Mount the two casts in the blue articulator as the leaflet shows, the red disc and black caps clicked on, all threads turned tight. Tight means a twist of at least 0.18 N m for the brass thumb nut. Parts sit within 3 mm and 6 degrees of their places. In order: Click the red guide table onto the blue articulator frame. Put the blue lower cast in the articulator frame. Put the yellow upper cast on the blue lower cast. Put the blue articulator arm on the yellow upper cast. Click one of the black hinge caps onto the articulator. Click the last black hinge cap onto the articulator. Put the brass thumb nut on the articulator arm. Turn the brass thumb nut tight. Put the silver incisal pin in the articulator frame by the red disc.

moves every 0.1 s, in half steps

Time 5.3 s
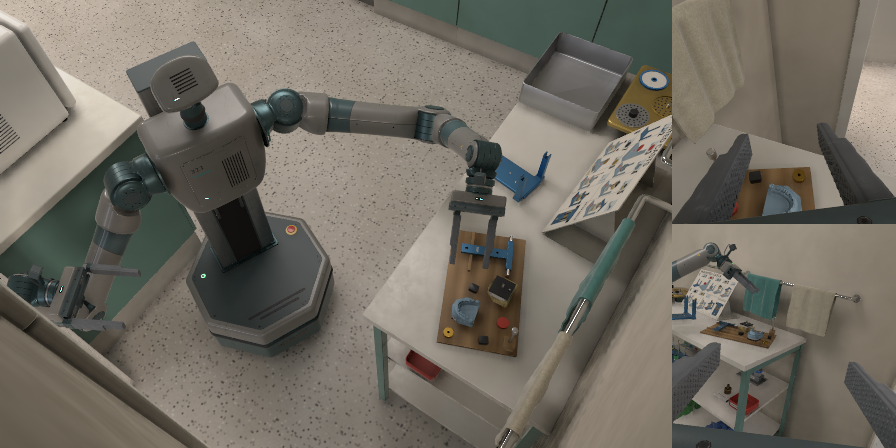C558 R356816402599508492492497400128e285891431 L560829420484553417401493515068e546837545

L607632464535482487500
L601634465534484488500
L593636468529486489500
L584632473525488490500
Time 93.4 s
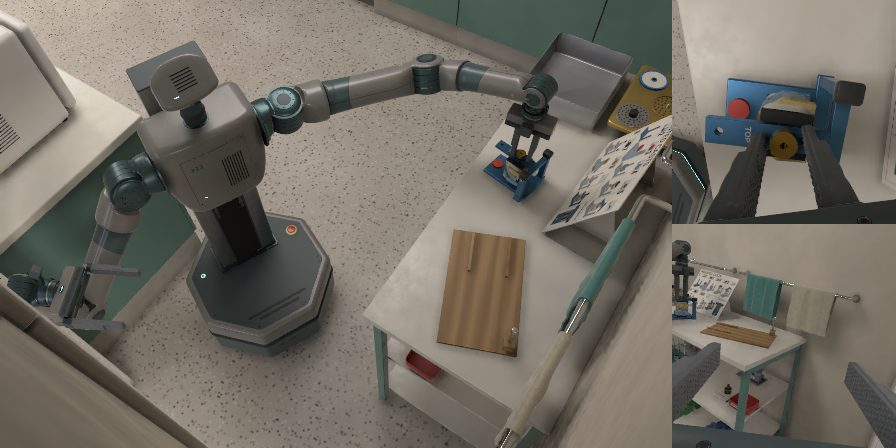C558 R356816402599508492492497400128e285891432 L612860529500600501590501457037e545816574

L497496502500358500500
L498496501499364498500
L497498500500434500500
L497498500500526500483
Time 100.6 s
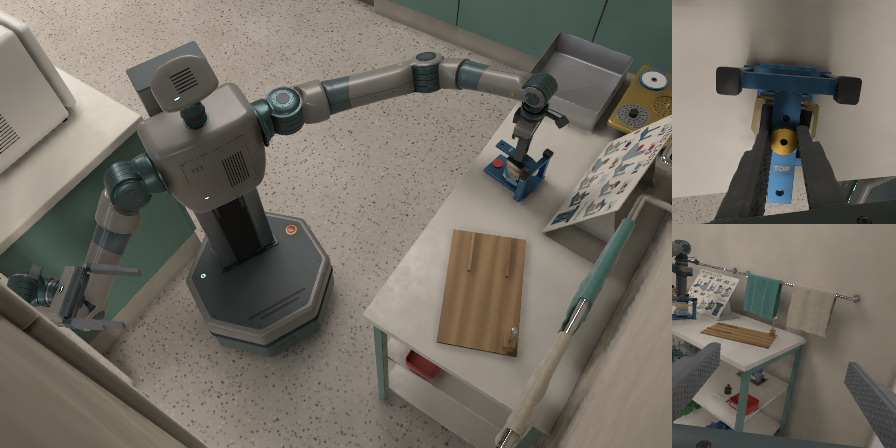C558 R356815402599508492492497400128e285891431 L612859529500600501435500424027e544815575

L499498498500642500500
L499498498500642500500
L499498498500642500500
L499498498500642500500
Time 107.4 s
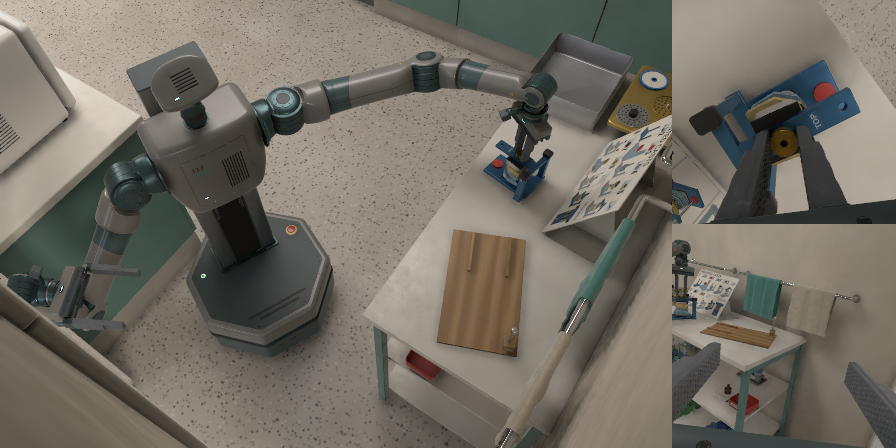C558 R356816402599508492492497400128e285891431 L612860529500600500465500594027e544815575

L497496500500548500500
L496496501500564500500
L496496501500594500500
L496496501501598502500
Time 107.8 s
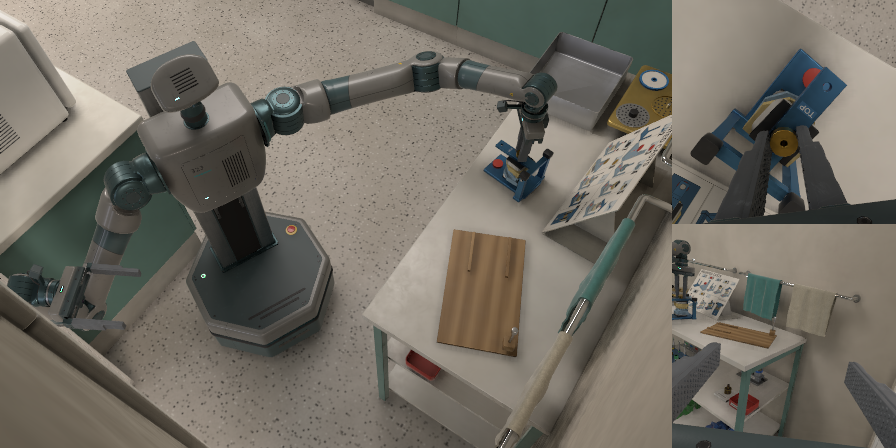C558 R356815402599508492492497400128e285891431 L612860529500600500507500600027e544815575

L498496501501570502500
hold
hold
hold
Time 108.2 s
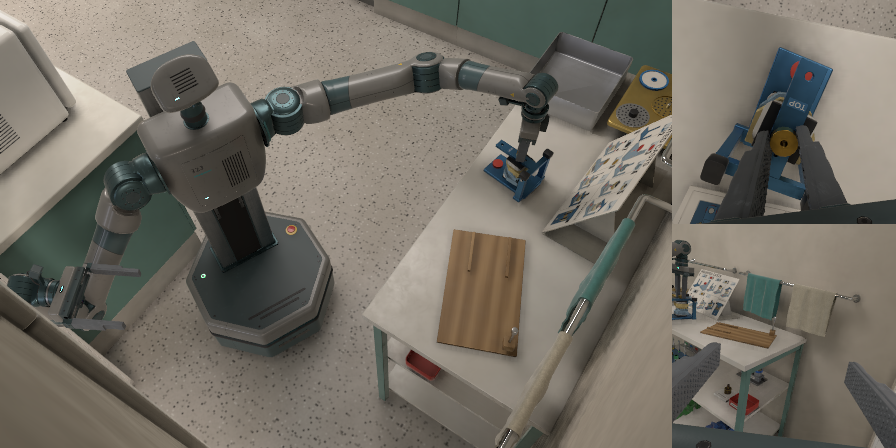C558 R356816402599508492492497400128e285891431 L612860529499600501529500596027e545815574

hold
L496496501499452498511
L496496501500406497500
Re500502500 L497496502502372499500e500496500
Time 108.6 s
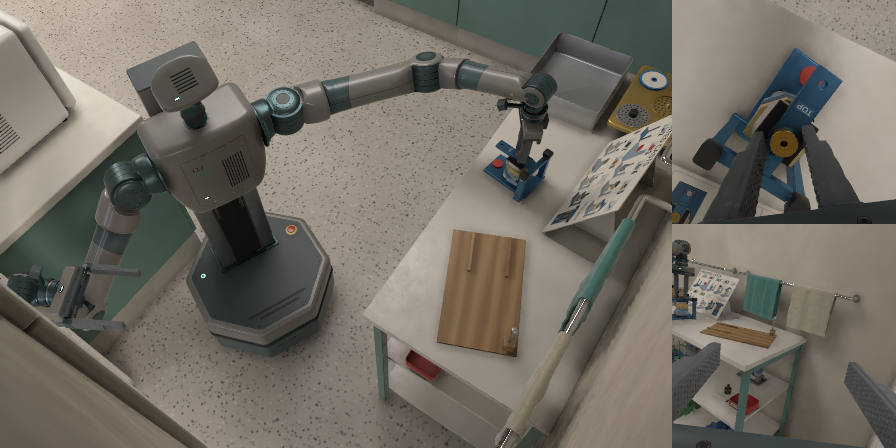C558 R356815402599508492492497400128e285891431 L612860529500600501497499600038e544815575

L498498501500362500500
L498498501499358498500
L497498500499358498500
L497496500499358498500
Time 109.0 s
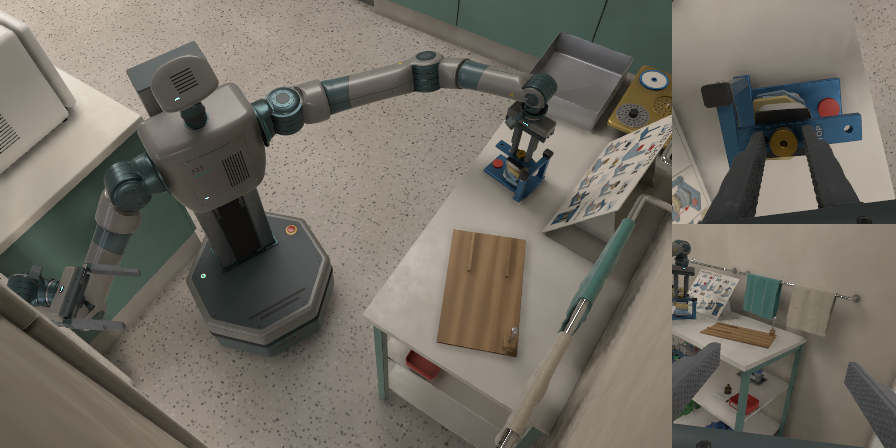C558 R356816402599508492492497400128e285891431 L612860529500600501423500564038e544814575

L498496501499358498500
L498496501500358500500
L498496501500358500500
L497498500500358500500
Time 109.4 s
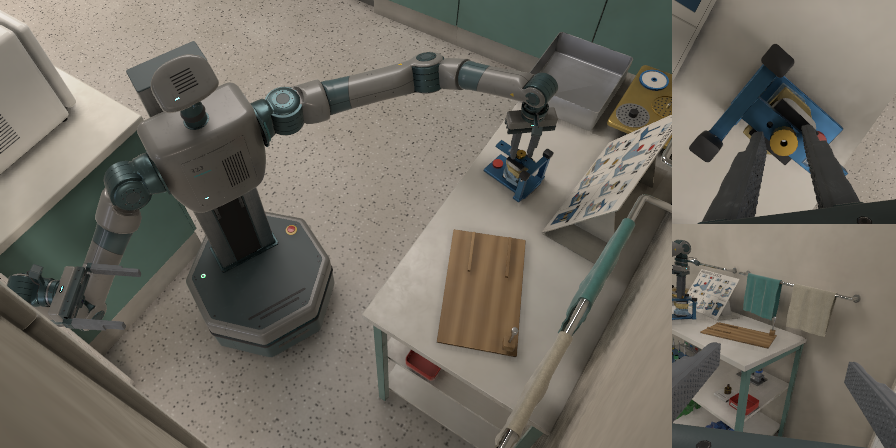C558 R356816402599508492492497400128e285891431 L612860529500600501401500485038e545815574

L497498500499358498500
L496496501499358498500
L497496502499358498500
L497496502500358500500e500496500
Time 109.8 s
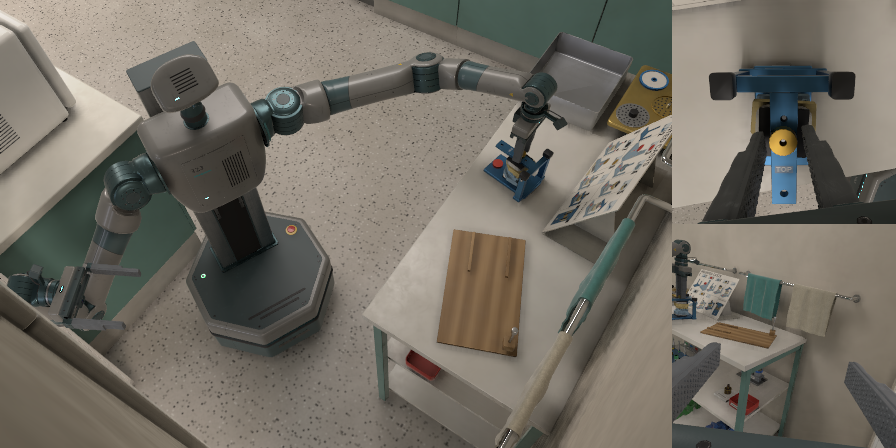C558 R356815402599508492492497400128e285891431 L612860529500600500446500416038e544815575

L498496501500358500500
L498498501500358500500
L498498501500358497500
L498498501500358497500
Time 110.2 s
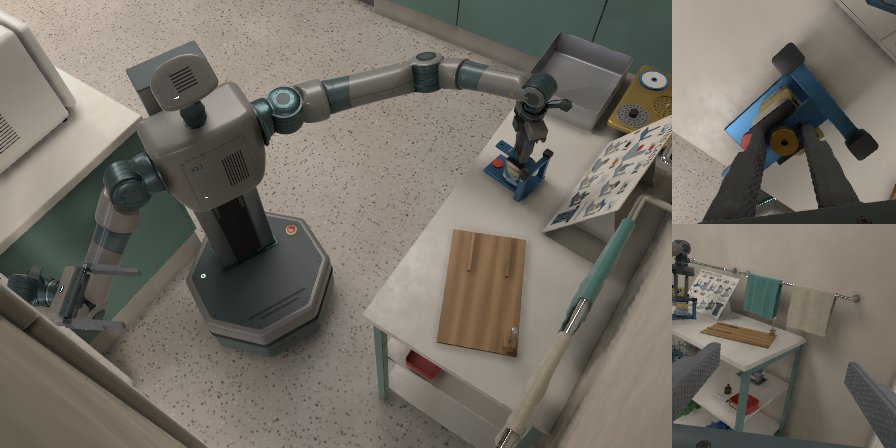C558 R356816402599508492492497400128e285891432 L612860529500600500527500404038e544815575

L497496500499358498500
L497496500500358500500
L498496501498358501500
L498498501500358500500
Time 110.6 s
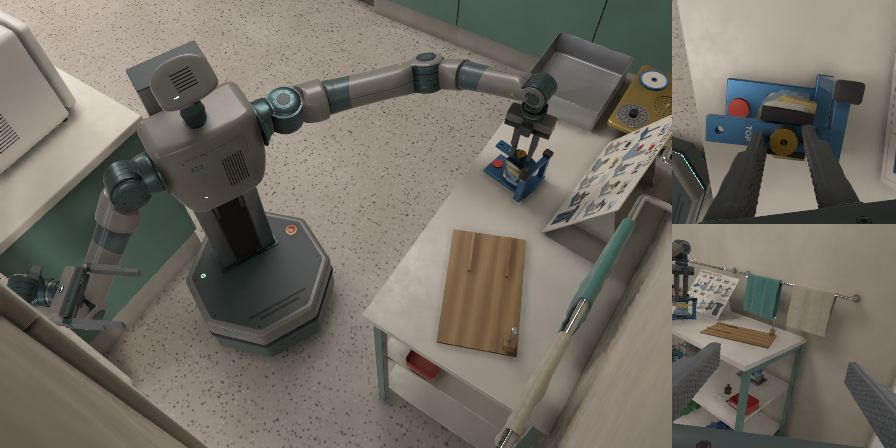C558 R356816402599508492492497400128e285891432 L612859529500600500590500457038e544816575

L497498502500358500500
L496496501500364500500
L497496500500434500500
L497496500500524500483
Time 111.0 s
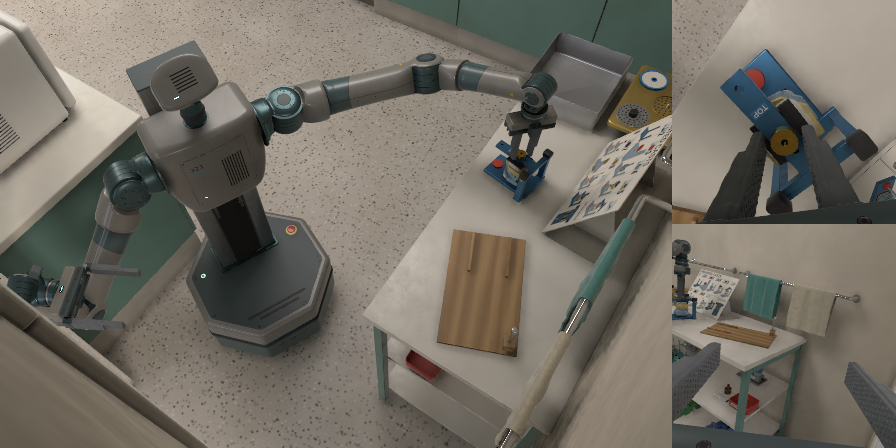C558 R356816402599508492492497400128e285891432 L612859529500600500599500516038e545816574

Re499500498 L497498500500598500500e500494503
L497498502500630500500
L498498501500640500500
L498498501500642500492
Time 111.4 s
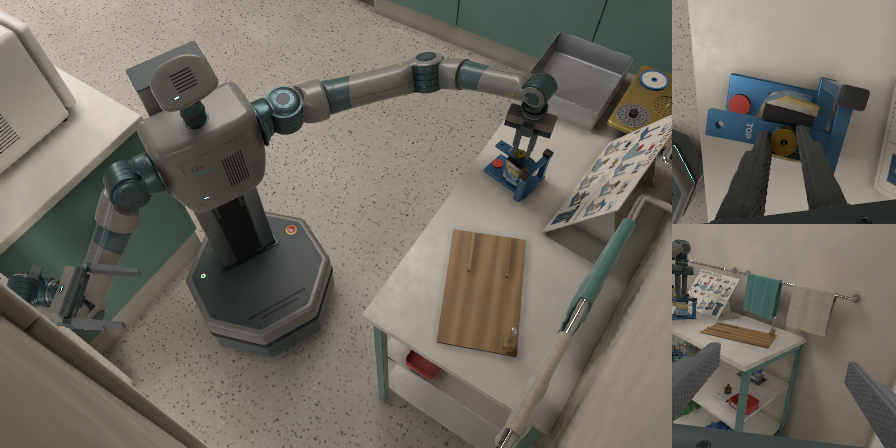C558 R356816402599508492492497400128e285891431 L612859529500600500584500446026e544815575

L498498501500642500500
L498498501500642500500
L498498501500642500500
L498498501500642500500
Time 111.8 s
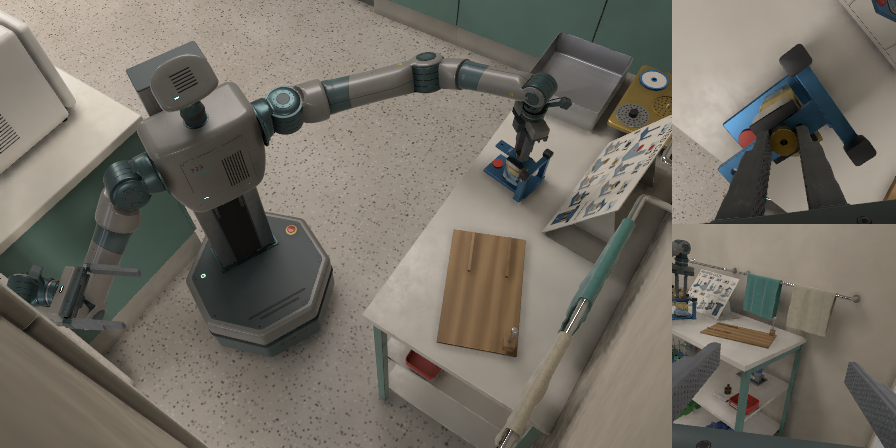C558 R356816402599508492492497400128e285891431 L612859529500600500515500401026e544815575

L497498500500642500500
L497498500500644500500
L497498500500644500500
L497498500500642500500
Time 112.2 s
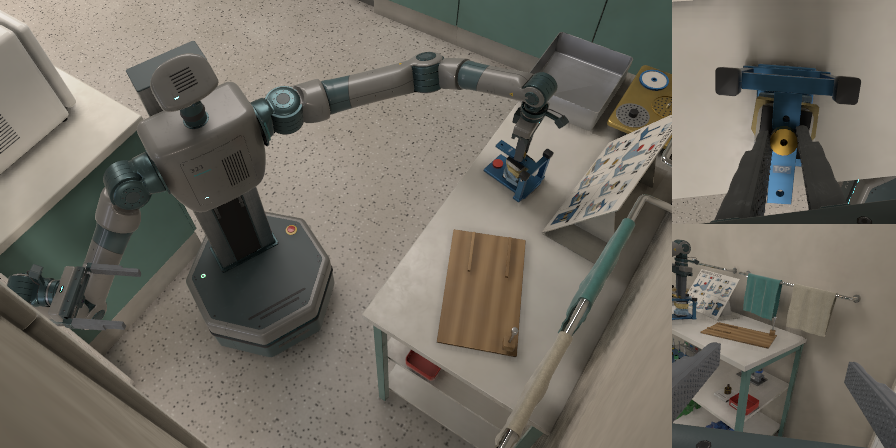C558 R356815402599508492492497400128e285891431 L612859529500600500435500424026e544815575

L497498500500642500500
L497498500500642500500
L497498500500642500500
L497498500500642500500
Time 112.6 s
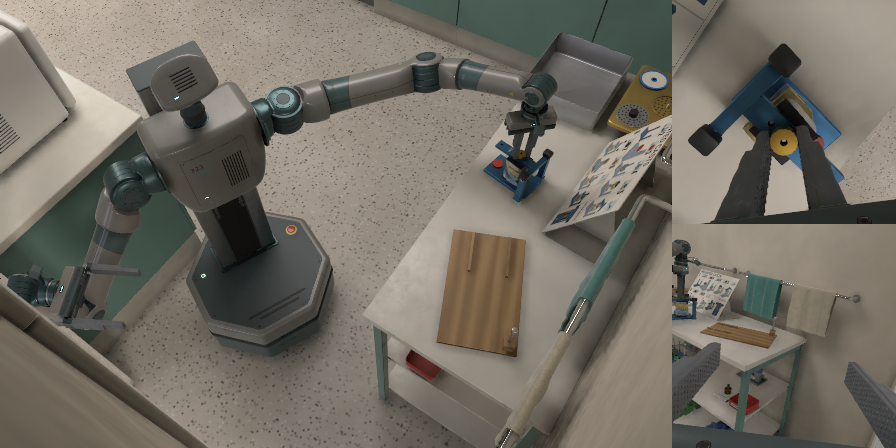C558 R356816402599508492492497400128e285891431 L612859529500600500400500498026e544815575

L497498500500642500500
L497498500500642500500
Re499500498 L497498500500642500500e498492501
L497498500500642500500
